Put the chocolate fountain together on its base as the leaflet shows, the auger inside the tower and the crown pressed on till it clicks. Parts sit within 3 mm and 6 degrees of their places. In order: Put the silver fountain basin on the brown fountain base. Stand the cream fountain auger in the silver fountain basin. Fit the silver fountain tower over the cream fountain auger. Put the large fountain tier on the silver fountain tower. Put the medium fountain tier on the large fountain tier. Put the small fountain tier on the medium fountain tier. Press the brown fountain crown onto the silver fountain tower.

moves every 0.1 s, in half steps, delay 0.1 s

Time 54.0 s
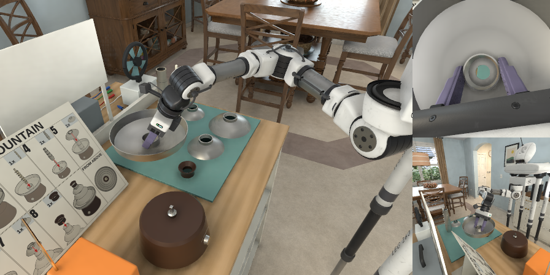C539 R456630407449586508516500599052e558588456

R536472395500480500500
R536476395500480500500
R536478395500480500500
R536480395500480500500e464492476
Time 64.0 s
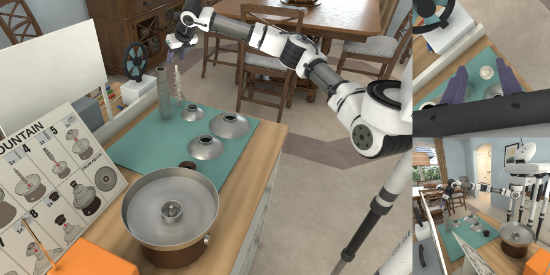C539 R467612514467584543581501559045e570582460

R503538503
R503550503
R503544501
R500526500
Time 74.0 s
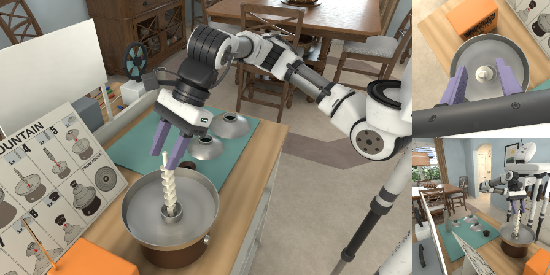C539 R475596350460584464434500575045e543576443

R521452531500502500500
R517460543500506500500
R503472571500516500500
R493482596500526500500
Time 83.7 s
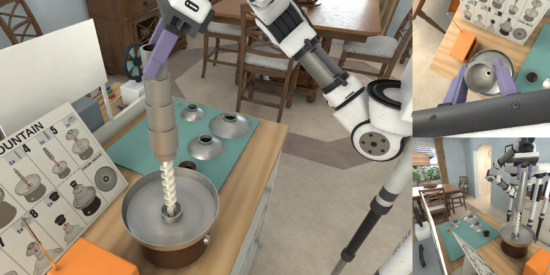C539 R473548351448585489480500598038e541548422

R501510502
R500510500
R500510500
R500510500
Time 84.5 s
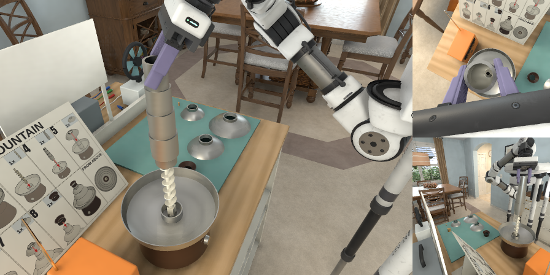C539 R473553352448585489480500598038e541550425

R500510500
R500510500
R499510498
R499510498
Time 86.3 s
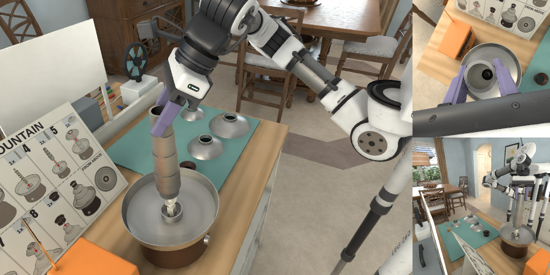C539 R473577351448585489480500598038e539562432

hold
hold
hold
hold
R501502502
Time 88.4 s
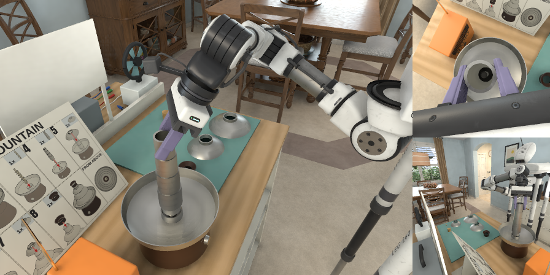C539 R473590351448585489480501598038e539568435

R500506500
hold
R501502502
R502502499
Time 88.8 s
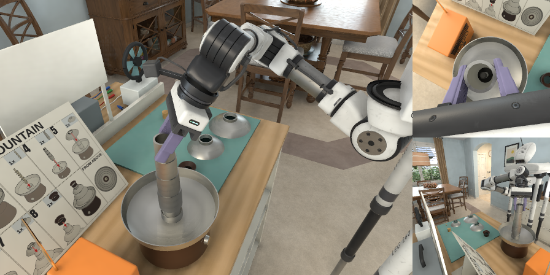C539 R473591351448585489480501598038e539569436

R502504499
R502506499
R500508500
R500510500
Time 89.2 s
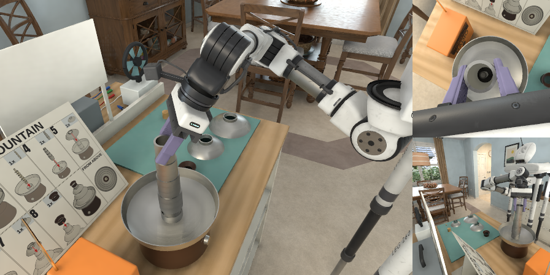C539 R474593351448585489480501598038e539569436

R500510500
R501510502
R501510502
hold
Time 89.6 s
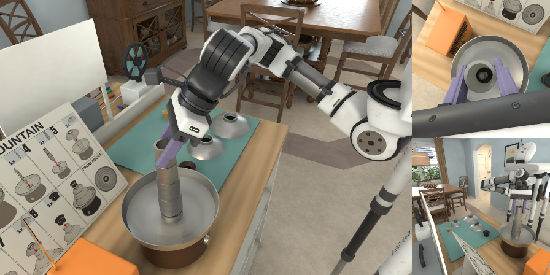C539 R473595351448585489480501598038e539570436

hold
R500498500
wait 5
R502500499500500500528
hold
hold
hold
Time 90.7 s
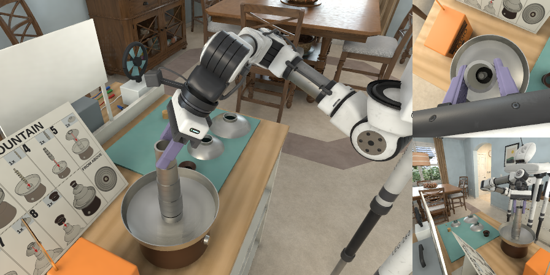C539 R473595351448585489480501598042e539571437

hold
hold
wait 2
R513478502
R527456505
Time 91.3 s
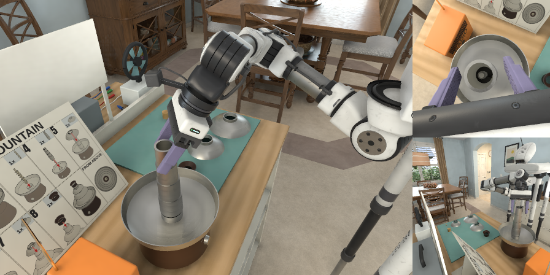C539 R474595351448585489480501598066e539571437

R539440508
R543442515500502500500
R545458538501510502500
R545480565501516504500
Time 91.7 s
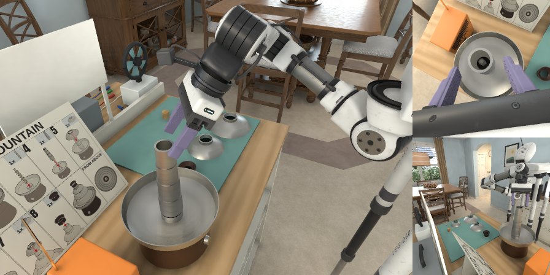C539 R480585353448585489480501598066e543566438

R543504589499522504500
R541520600499524504500e573530564
R538530605500526506500e576540563
R536536604500528506500
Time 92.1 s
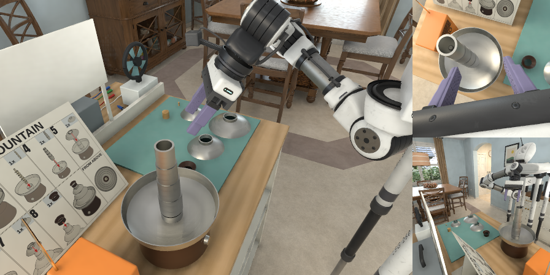C539 R489584369444583496494501600066e556567448

R534540605499528504500
R533542603501526504518
R531544603502526506500
R531546603502528506500
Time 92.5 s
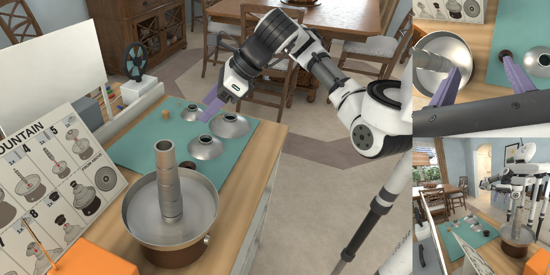C539 R496592390441580507513501599066e573576459

R531546603502528506500e588554527
R531548602501526504500
R530550600501526504500
R531550602504526505500
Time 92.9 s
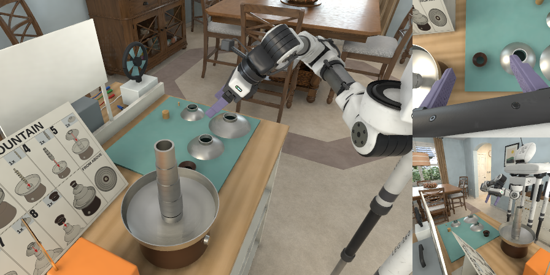C539 R503602411440578519531501595084e591587465

R531550602504526505500
R530552600504526505500
R528554600504528505500
R529554598504526505500
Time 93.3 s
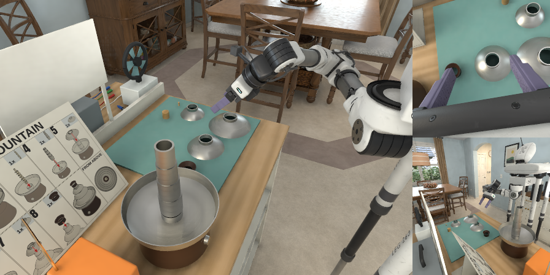C539 R509612432442575531548501588084e609598466

R529554598504526505500
R529556598503526503500
R529560596503526503500
R528562594504524505500
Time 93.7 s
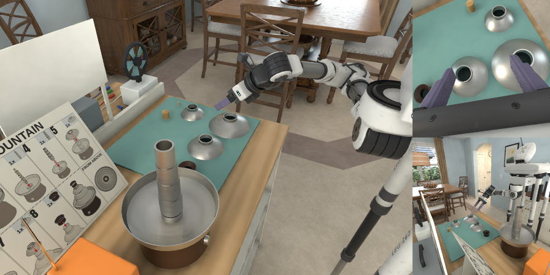C539 R515623452446572543563501578084e624608463

R527564590506524504500
R527564584505522502500
R520558563503518501500
R512548540503512501500
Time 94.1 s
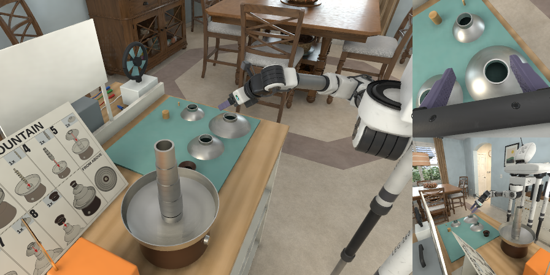C539 R520636470452570554575500566084e633617459

R506528517
hold
R500500500
hold
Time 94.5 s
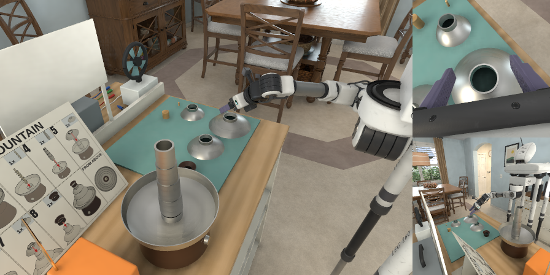C539 R522643475455569557578500562084e635621457

R500504500
R499520498
R498540494
R496550495
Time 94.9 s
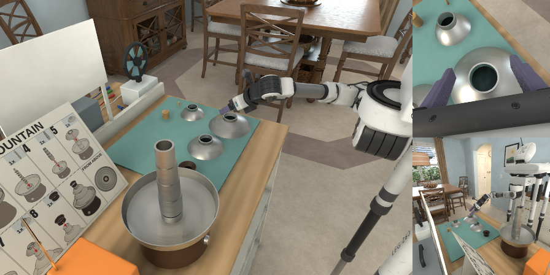C539 R521645475455569557578500562084e635622456

R499546496
R499528498
hold
hold
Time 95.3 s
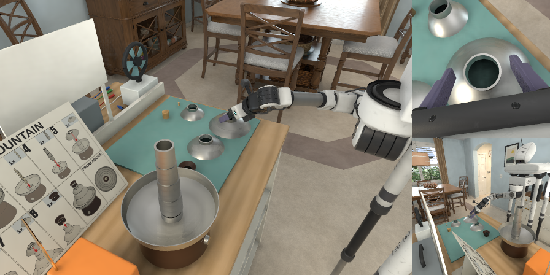C539 R521653474455569557578500562084e636627455

R500500500500500500460
R500500500500500500460
R500500500500500500460
hold
R500500500500500500463
hold
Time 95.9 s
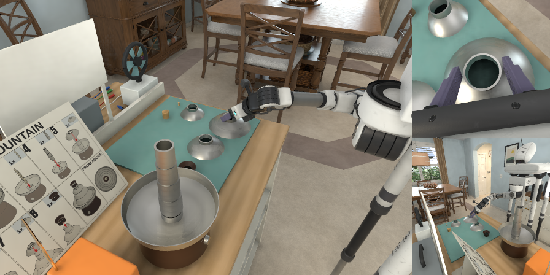C539 R521653474455569557578500562057e636627455

hold
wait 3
R499474498
R497448492500498500500
R489422474500492500500
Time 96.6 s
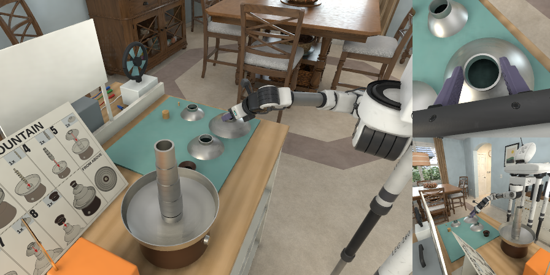C539 R521652474455569557578500562056e635626455

R482410453500488500500e472450524
R474406437500484500500e463444528
R471412428500482500500e458446527
R467418422501480502500e453450524
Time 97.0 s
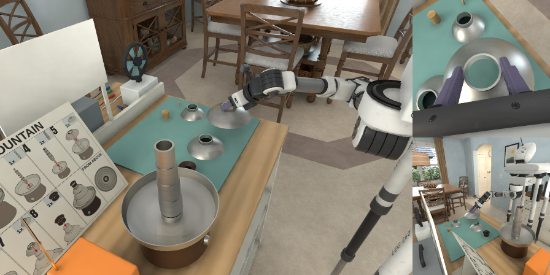C539 R518634466451569553574500568056e630617460

R466420421501478502500
R465424417500478500500
R467426416500478500500
R466428414500478500500
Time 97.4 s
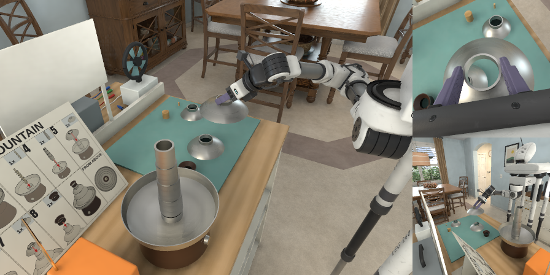C539 R511618450443569545563500578056e619606464

R466428412500478500500
R465430410500478500500
R465432410501476502500
R464434409499476503500
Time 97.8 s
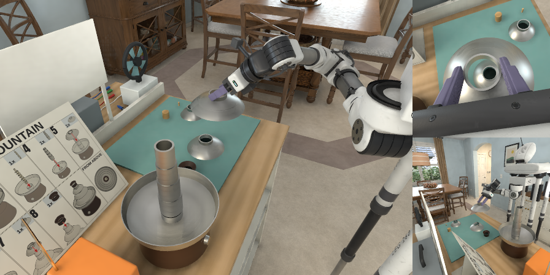C539 R505604432437569536550500586056e604595466

R464434409498476501500
R464436407500476500500
R464438407500476500500
R465440404501476502500
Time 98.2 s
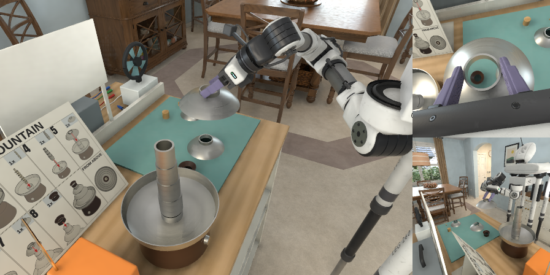C539 R498592416433569526537501593056e589583465

R465440404501474502500
R464442402500474500500
R464446400500474500500e423458461
R463450398498474501500e424464456
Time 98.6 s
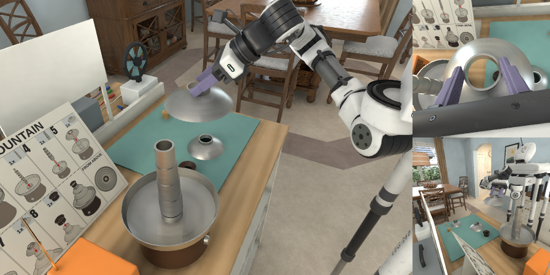C539 R490578394429569513518500598056e573572458

R463452398499474503500e427466453
R464458396500472500500e430468450
R464466394501472502500e433472447
R464484394500474500500e436482448
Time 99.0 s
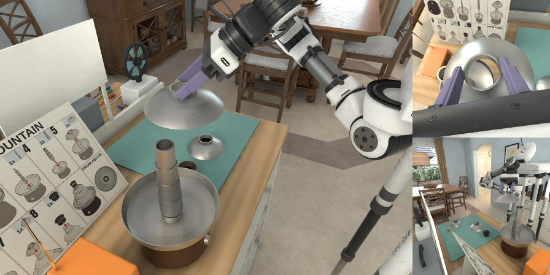C539 R482569373428569499499500600056e558565449

R464502402498476501500e442494454
R473532429498480501500e457512473
R484554459501488502500e474526492
R494560483
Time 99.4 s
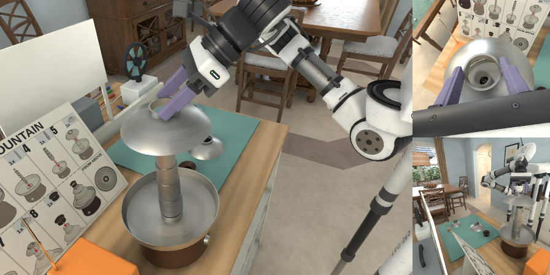C539 R476569354429569487483501599056e546563439

R498550494
R500528500
hold
hold
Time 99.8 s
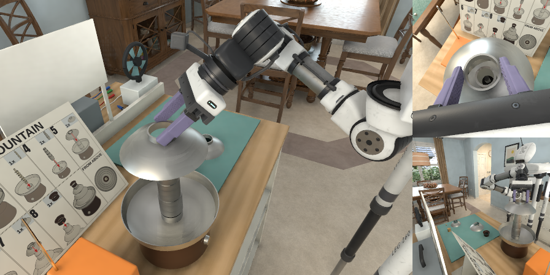C539 R475579351429569486481500598056e544567440

hold
R500516500
R500536500
R500554500
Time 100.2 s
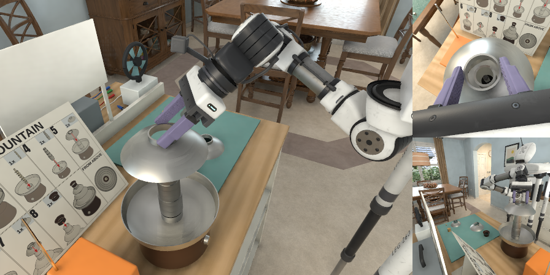C539 R475581351429569486481500598056e544568440

R500562500
R500572500
R500578500
R501572502
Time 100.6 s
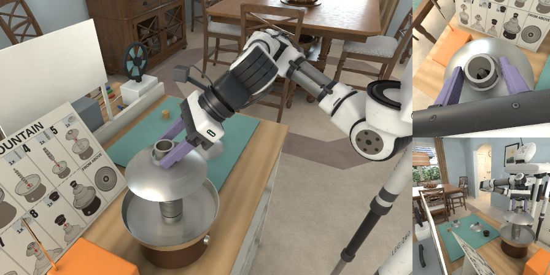C539 R475595351429569486481500598056e544573443

R501560502
R500534500
R500512500
hold
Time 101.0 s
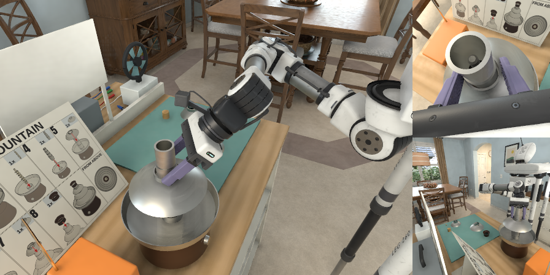C539 R475605351429569486481500598056e544579444

hold
R500500500
R502504499
R502508499
R502510499
R500508500
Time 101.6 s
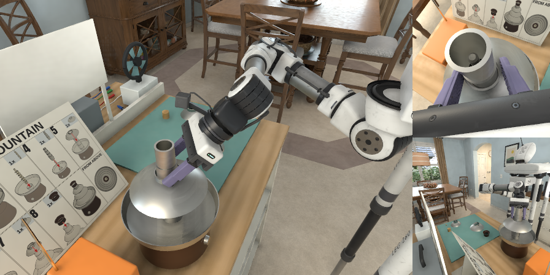C539 R475606351429569486481500598056e544579444

R500506500
R500504500
R500504500
R500504500
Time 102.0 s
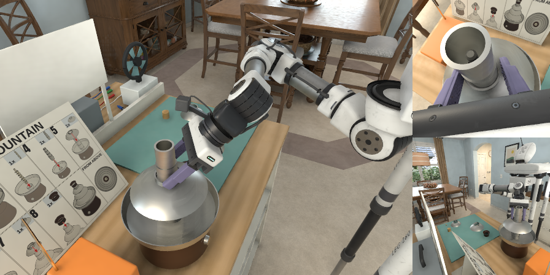C539 R475607351429569486481500598056e544580444

R500504500
R500506500
R500508500
R500510500
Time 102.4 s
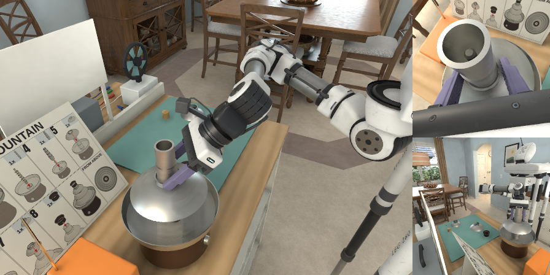C539 R475609351429569486481500598056e544581445

R500512500
R500512500
R500512500
R502510499
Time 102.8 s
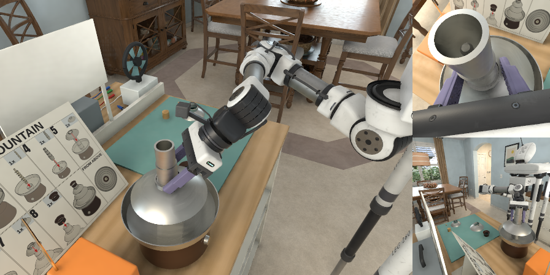C539 R475611351429569486481500598056e544582445

R502512499
R501512502
R501512502
R500510500
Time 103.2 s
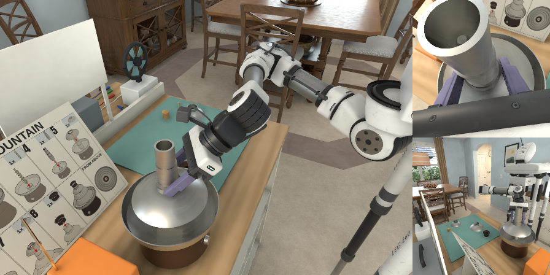C539 R475614351429569486481500598056e543583445

R500510500
R500512500
R500512500
R500512500
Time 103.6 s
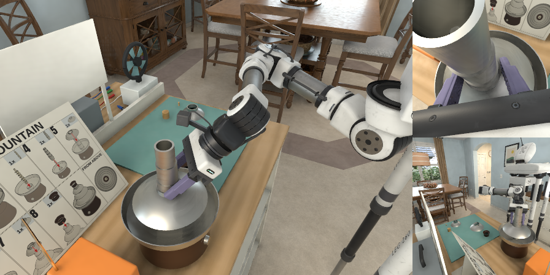C539 R475616351429569486481500598056e543584445

R500510500
R500510500
R500512500
R500510500
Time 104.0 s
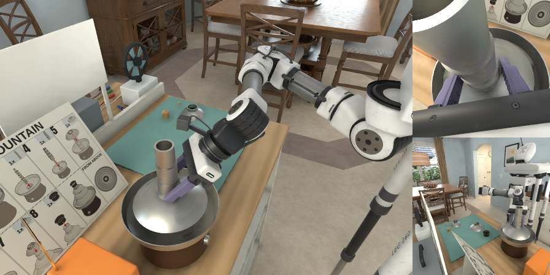C539 R475618351429569486481500598056e543585445

R500506500
hold
hold
R500502500500500500529
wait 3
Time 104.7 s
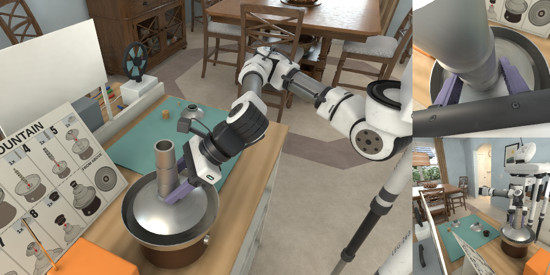C539 R475619351429569486481500598056e543586445

hold
hold
hold
hold
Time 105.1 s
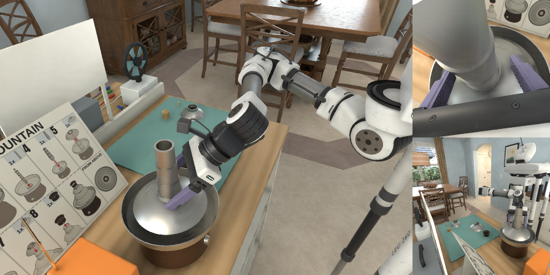C539 R475620351429569486481500598085e543586445

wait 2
R521488506
R544476510
R560466513
R562468515
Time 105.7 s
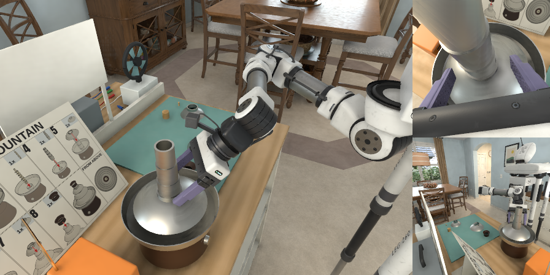C539 R481617353429569486481500598085e545585447

R550480529499504498500
R536494549499510498500
R525510578501518496500
R519520599501524496500
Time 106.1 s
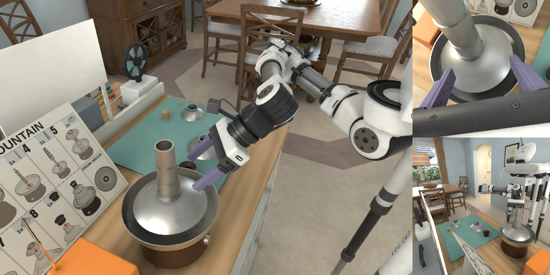C539 R490613360429569489485501599085e553583452

R515528611500528494500
R512530614500528494494
R510534615500528494500
R509536613501528496500
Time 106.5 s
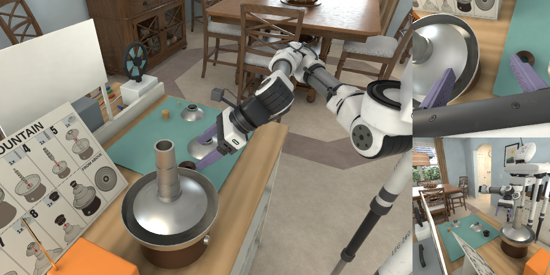C539 R493618380430572500501501600085e570588461

R509536613501530496500
R509536611500530494500
R507538612500528494500
R506540610500528494500
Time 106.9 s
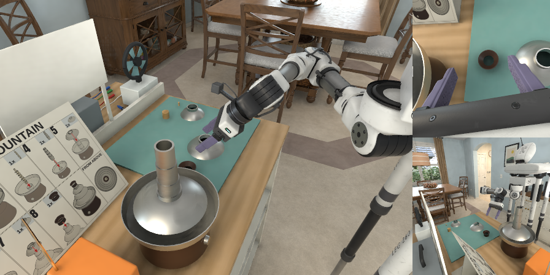C539 R495626405435574515524501597079e587594466

R506542610499528496500
R507544607499528496500
R507548606499526496500
R504550598499524496500
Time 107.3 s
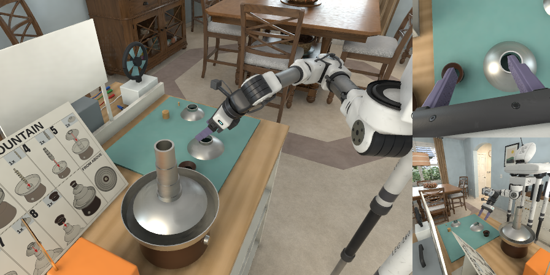C539 R496635428441577526542501591079e600600467

R504548573499520496500
R504540547499514498500e516512499
R501524523
hold
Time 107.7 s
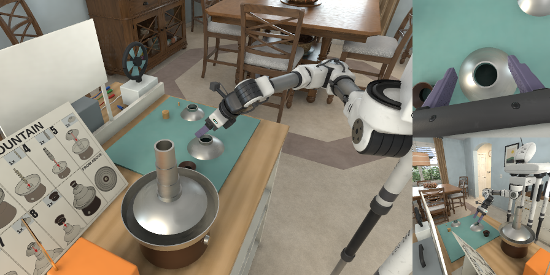C539 R496644441447578532553501585079e606604466

hold
hold
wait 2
R499520496
R498540494
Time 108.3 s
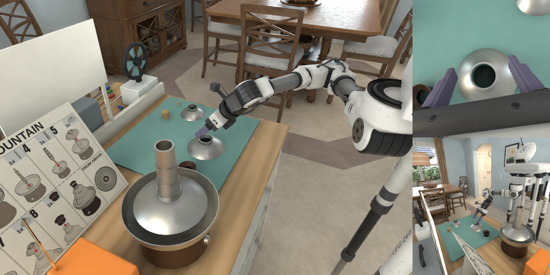C539 R497645441447578533553501585079e606604466

R499550496
R499544498
R500528500
hold
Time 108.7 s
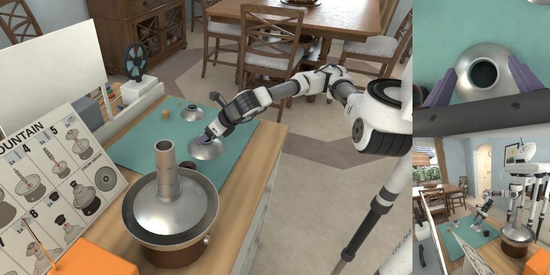C539 R496653441447578533553501585079e606609466

hold
R502500499499500498460
R502500499499500498460
R500500500500500500460
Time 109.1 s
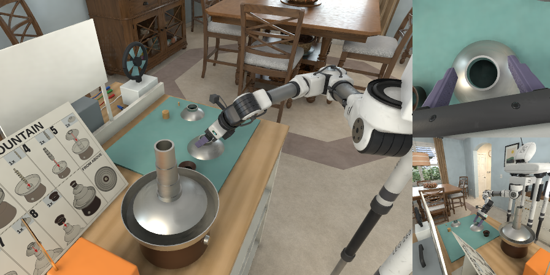C539 R496654441447578532553501585079e606610466

hold
hold
R500500500500500500470
hold
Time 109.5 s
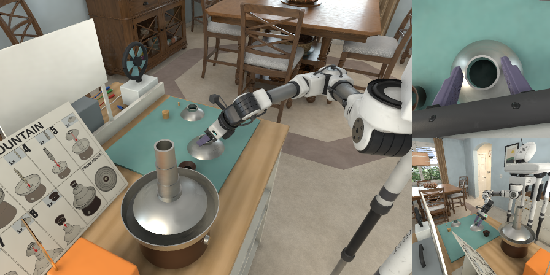C539 R496654441447578532553501585052e606610466

hold
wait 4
R500472500
R499440498
R497408491500498500500
